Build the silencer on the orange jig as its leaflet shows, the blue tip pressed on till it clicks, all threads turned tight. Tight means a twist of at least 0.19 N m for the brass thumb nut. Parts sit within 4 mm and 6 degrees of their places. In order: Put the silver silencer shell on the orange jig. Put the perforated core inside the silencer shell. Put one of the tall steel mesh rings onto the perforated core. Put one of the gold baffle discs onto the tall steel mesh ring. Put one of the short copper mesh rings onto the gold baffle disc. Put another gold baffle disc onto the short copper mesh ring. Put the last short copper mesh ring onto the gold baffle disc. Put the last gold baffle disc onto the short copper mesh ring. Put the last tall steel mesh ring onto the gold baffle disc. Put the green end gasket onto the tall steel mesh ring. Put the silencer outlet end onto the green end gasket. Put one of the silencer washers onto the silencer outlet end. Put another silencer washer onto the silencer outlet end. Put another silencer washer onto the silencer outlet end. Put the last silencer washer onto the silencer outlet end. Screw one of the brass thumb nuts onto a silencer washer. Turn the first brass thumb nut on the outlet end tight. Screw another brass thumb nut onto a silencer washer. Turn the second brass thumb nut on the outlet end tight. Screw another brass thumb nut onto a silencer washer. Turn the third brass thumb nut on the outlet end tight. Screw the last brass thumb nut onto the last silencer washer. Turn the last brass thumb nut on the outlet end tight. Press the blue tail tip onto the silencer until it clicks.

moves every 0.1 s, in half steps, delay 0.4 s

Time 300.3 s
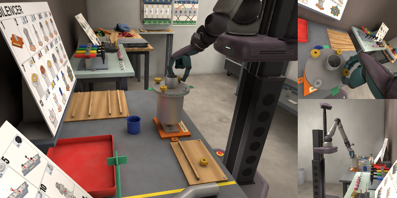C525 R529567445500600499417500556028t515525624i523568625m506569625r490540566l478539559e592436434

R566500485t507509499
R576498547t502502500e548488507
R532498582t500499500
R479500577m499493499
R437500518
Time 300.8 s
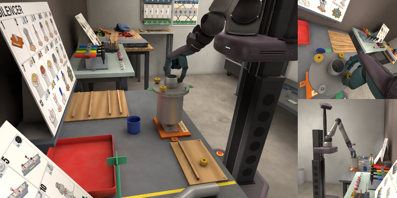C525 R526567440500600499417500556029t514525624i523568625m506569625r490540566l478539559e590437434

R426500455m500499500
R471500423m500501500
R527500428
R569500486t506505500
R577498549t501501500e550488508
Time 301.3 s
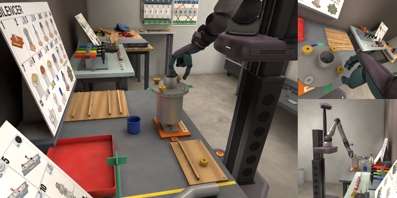C525 R530567450500600499417500556027t515526624i523568625m506568625r490540566l478539559e592436434

R530498583
R477500578m499493498
R437500518
R427500457m500499500
R473500422
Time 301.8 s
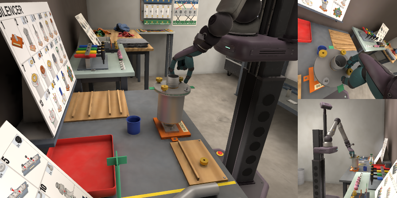C525 R532567442500600499417500556030t516526624i523568625m507574627r490540566l478539559e594435435

R527500428
R569500486t506505500m500501500
R577498549t501502500e548488507
R530498583m499497499e521496502
R477500578t499500500m499494499e486506496
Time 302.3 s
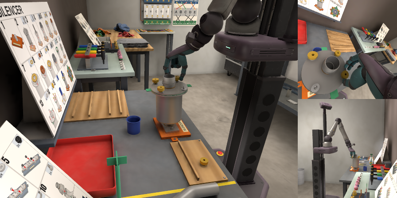C525 R525567444500600499417500556032t511521625i523568625m506568625r490540566l478539559e588436435

R437500518
R429500456
R473500422
R527500428t507503500
R567500487t507505500
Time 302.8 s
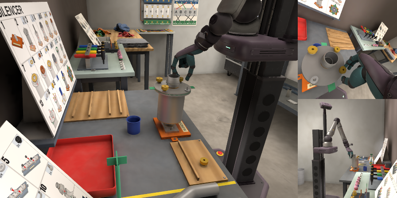C525 R532567449500600499417500556028t515526624i524568625m506569625r490540566l478539559e594435435

R575498549t501501500
R530498583m499497499
R479500577m499494498
R437500518
R429500456m500499500e437506506
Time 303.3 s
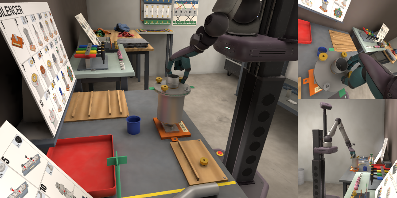C525 R529567439500600499417500556030t516525624i523568625m507571626r490540566l478539559e590436435

R473500422m500501500
R527500428t507503500
R567500487t507505499
R575498545t501502499
R532500553t499500500m499497500
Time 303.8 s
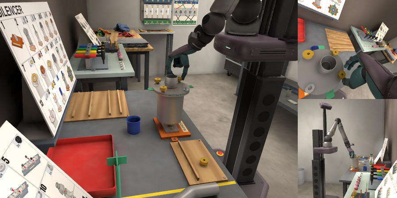C525 R527567448500600500417500556030t509522624i523568625m506568625r490540566l478539559e589436435

R484502530500498500500m498494499
R466502504500486500500
R472502498500470500500m500499500
R492502500500458500500i500498500
R502502506502454499500
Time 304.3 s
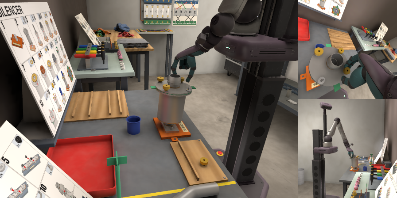C525 R534567444500600499417500556030t515526624i524570625m507572626r490540566l478539559e593435436

R506502507501458498500e653630389
R506498505502464499500e658658392
R502492499498466501500
R499490496497464503500e577614449
R498494499498464501500e542588465
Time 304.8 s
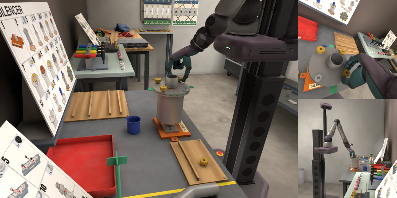C525 R529568445500600499408500538028t515525624i524568625m506568625r490540566l478539559e600441428

R498498499498468501500
hold
hold
hold
hold
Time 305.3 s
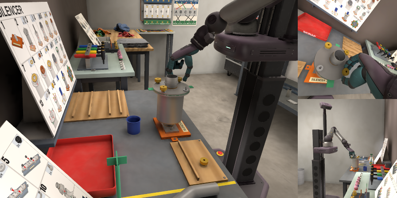C525 R530568445500600500401501513028t515525624i524568625m506568625r490540566l478539559e623468412

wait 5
Rt500505500i500495500m500495500
hold
Rt500505500i500495500m500495500
Rt500499500i500495500m500494500
Rt500503499i500499499m500498499
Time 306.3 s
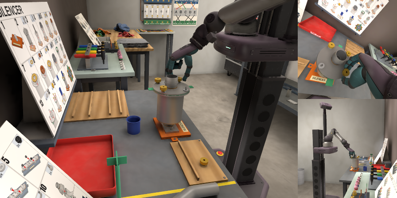C525 R529568444501600499400501505028t515525624i524568625m506568625r490540566l478539559e624473410

Rt501509498i499497499m500497498r500500499l500500499
Rt502515496i499495498m500495497r500500497l501500497
Rt502515496i499494498m500494497
R501498504500506500500t501515496i499493498m500493497r500500497
R499500504500522500500r500500497l501500498
R500500506500536500500l500500498e455390544
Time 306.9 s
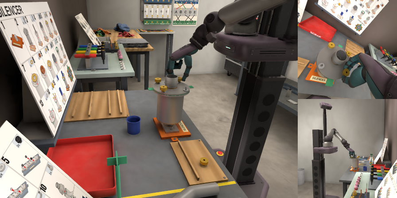C525 R529568444501600499400501505019t515529624i524563625m506563625r490540565l478539559e624473410

R500500506500546500500r500500497l500500498e404338578
R499498504501544502500r500500497l500500498
hold
R499496502501514502500t503514496r500501498l500501498
hold
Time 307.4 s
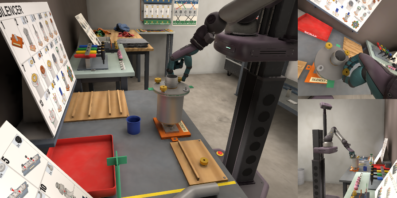C525 R530568445501600499402501518018t514530624i524562625m507563625r490540561l479539555e622466412

hold
Rt506515496r499501499l500501499
hold
hold
R499500504500516500500t506519495i498493498m499491497r500501499e451466533
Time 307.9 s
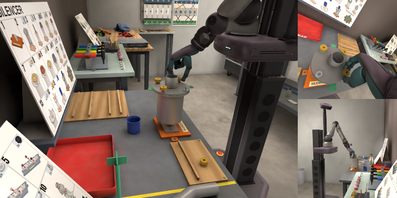C525 R529568444500600499406500533018t513529624i524562625m507563625r491541558l479540552e607445424

R499500504500530500500t507528489i497488496m499486494
R499498504500540500500t507532486i497486494m499485493
R499498504500544500500t508533486i497485494m499484493
R501498504500546500500t508534486
R501498504500544500500i498486495
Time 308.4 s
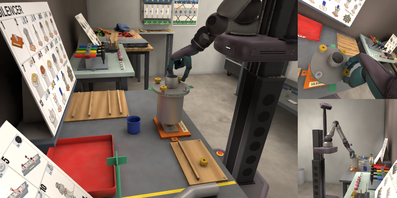C525 R529568444500600499407500537018t513529624i524562625m506563625r490542556l478541551e605444425

R501498504499532498500
hold
hold
hold
hold
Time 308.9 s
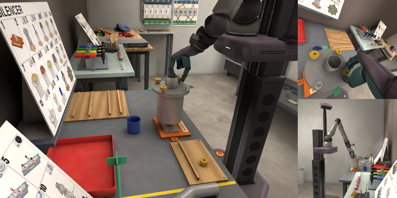C525 R529568445499600499422500562017t513529624i524561625m506562625r490542556l478541551e591437434

R501498504500512500500
R501498504500524500500
R501498504500532500500t509534486i497485495r500501499l500501500e474500505
R501498504500534500500
R501498504500534500500
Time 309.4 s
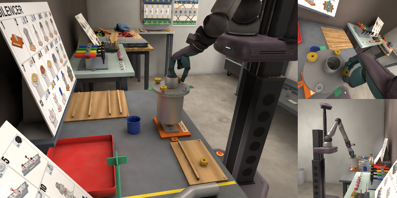C525 R529568445500600499425501566017t514530624i524561625m506562625r490542556l478541551e589436435

R501498502500534500500
R501498504500526500500
hold
hold
hold
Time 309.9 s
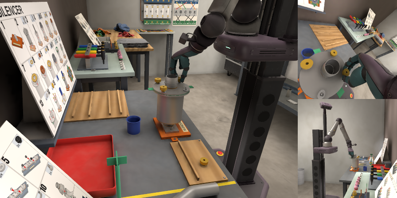C525 R529568445500600499441500581017t514530624i525561625m506562625r490543556l478542551e585436435

hold
Rt505518495i498492498m499492497
Rt499500500i500499500m500499500
Rt500498500i500502500m500502500
R501500502t501497500i500504500m500504500
Rt502496499i500508499m500507499r500499502l500499501
Ri499507500m500505500r500496503l501498505
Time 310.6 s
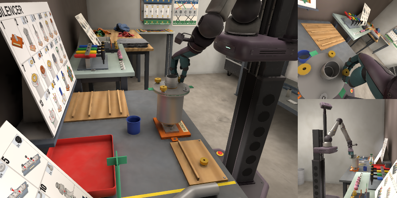C525 R529568445500600499448500585018t514529625i525561626m506562626r490543556l478542551e583437435

Rt501499500i499504500r500499505l500499503
Rt501501500r500499503l501498505
Ri500499500r500501505l501499504
hold
R502498501500488500500t500501500r500501503l500500502
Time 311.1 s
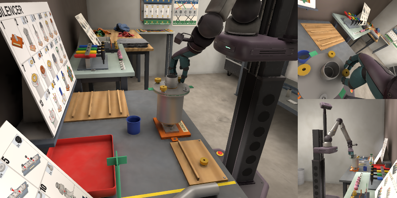C525 R529568445500600499448500586030t514524624i524569625m506569625r490541558l478541554e583437435

R501498502500464500500r500500502
R501498504500444500500m500499500l500500501
R503498503500432500500
R504498520500440500500r500499501
R503498547500462500500
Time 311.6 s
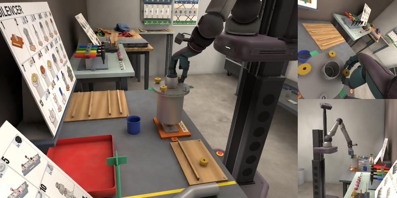C525 R529568445500600499445500584029t515525624i524568625m506569626r490541564l479539559e584437435

R486498537e505504496
R459496487e468502505
R464498440t500504500e465500508
R504498420t504507500e493496506
R548500451t510508500
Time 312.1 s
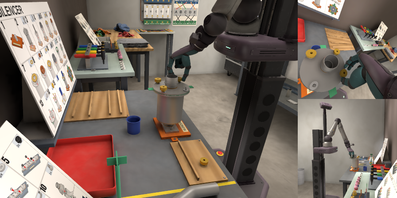C525 R529568448500600499418500557031t515522625i524568625m506568626r490540566l478539559e591437434

R578500519t504504500
R556498571t501500500
R506500592t499498500
R454498549m499495498
R424500482m500499500
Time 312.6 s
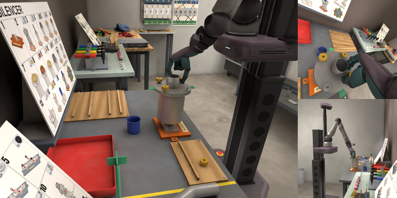C525 R529568439500600500417500556028t515527624i524568626m507571626r490540566l479539559e590436435

R446500435
R501500418
R551500452t509505500e523490506
R581498520
R555498555t501501500
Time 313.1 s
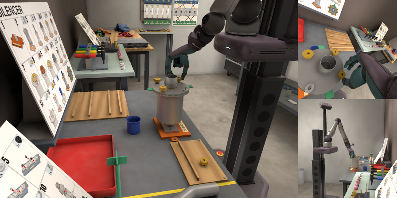C525 R526567448500600500418500557031t509522624i524568626m506568625r490540566l479539559e591437434

R507502546t499500500m498494498
R470502513500492500500m499494498
R466502499500476500500i499497499m500498499
R483502499500460500500i498496499m501500500
R497502503500452500500i499499500m500501500
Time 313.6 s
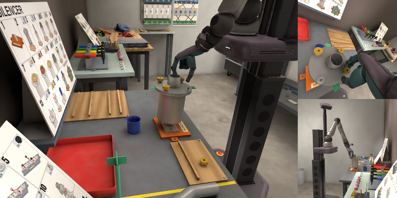C525 R534567444500600499417500556030t516526624i525571626m507571627r490540566l479539559e593435436

R504502505499452498500e649622390
R506498505501456498500
R502492499500458500500
R499492496499458502500
R498496499499460502500
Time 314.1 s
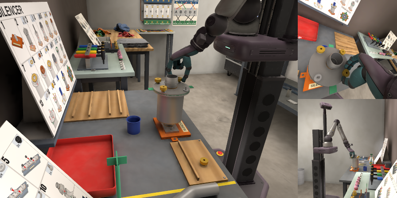C525 R529569445500600499407500537028t515525624i523568625m506568625r490540566l479539559e598440429

R498498499499472502500
hold
R501498502
hold
hold
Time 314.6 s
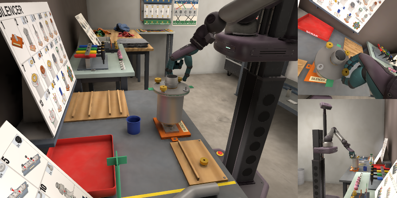C525 R530568445501600500400500508028t515525624i523568625m506568625r490540566l479539559e622468412

R501500502
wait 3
Rt500505500i500495500m500495500
hold
Rt500505500i500495500m500495500
Rt500499500m500495500
Ri500499500m500495500
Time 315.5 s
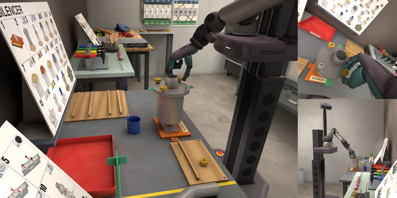C525 R529568445500600500400500505028t515525624i523568625m506568625r490540566l479539559e623472410

Rt501506498i500497499m500499499
Rt501513497i500495498m500498498r500500498l500500498
Rt501514497i499494498m500497498r500500497l501500497
R501500502500508500500t501512497
R501500502500524500500r500500497l501501497
R501502502499540498500r500500497
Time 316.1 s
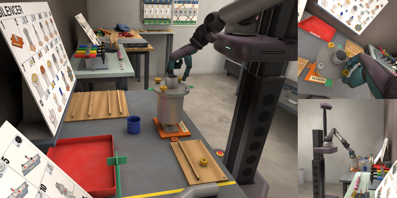C525 R529568445500600500400500505021t515527624i524563626m506562625r490540566l479539559e623472410

R501502504500548500500l500500498e398342580
R499498502498540501500m500496498r500500497l500500498
R498496501499526502500t504512497i499493498m500495498l500500498
Rt504513497i499492498m500494498r500501497l500501498
Rt505515496l500501498
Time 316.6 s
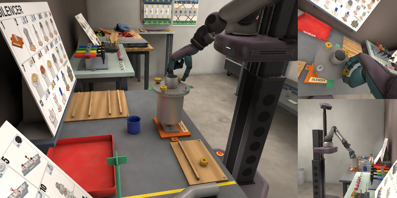C525 R530568445501600500402501519019t514530624i524563625m506563625r490540561l479540555e621464413

Rt506515496
Rm499494497r499501499l500501499
Rt507515496
hold
Rr500501499
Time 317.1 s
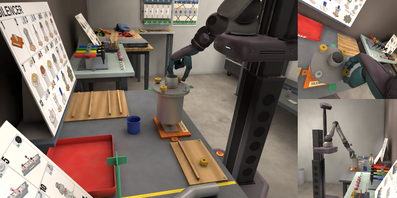C525 R530568445500600499406500533018t512529624i524562625m506563625r491541557l479541552e607446424

hold
R501500504500502500500t507519494i498492497m500493497
R501500504500514500500t508528489i497487495m500488494r500501500
R499498502500528500500t509532487i497485494m500486494
R499498502500538500500i497484494
R499498502500544500500m499486493
R501498504500546500500t511533486
R501498504499544498500
R501498504499532498500
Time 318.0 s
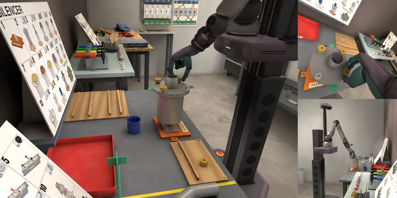C525 R530568445500600499409500542017t513530624i524561625m506562625r490543556l478542551e601442428

Rt515532487m500485493
Rt517532487
hold
Rt518533486
hold
